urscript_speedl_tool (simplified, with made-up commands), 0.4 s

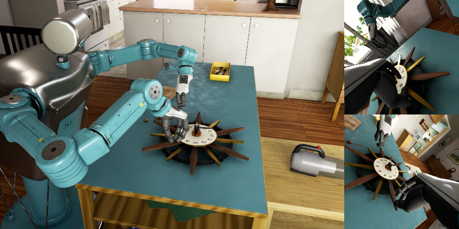R 13 512 807, 0 100 0, 84 0 54, 7, tips 15 36 124, 24 58 125, 6 57 125. L 42 546 1100, 1 100 0, 9 0 100, 17, tips 18 -25 106, 17 -69 108, 6 -43 74. Base. Camera 655, 1 47 88, 100 -1 0

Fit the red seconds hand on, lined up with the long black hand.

right: speedl(in_tool([0.000, 0.000, 0.000, 0.00, 0.00, 0.00]), a=5)
right: rq_move(238)
right: set_thumb([0.000, 0.000, 0.000])
right: set_index([0.000, 0.000, 0.000])
right: set_middle([0.000, 0.000, 0.000])
left: speedl(in_tool([0.113, 0.153, 0.086, -0.01, 0.01, -0.07]), a=5)
left: rq_move(211)
left: set_thumb([0.000, 0.000, 0.000])
left: set_index([0.000, 0.000, 0.000])
left: set_middle([0.000, 0.000, 0.000])
set_base([0.000, 0.000, 0.000])
